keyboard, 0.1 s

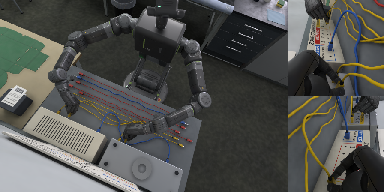R -323 893 278, -25 70 -67, 92 -4 -38, 1, tips 15 35 124, 16 57 125, 7 45 63, -10 42 56, -22 42 51. L 7 893 143, -38 77 -51, 90 17 -40, 1, tips 14 -35 125, 16 -57 127, 6 -44 66, -10 -41 59, -21 -41 53. Base. Camera 951, 11 90 41, 99 -12 0

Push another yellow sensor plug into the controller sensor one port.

R> a1 s2 x1 L> a1 s2
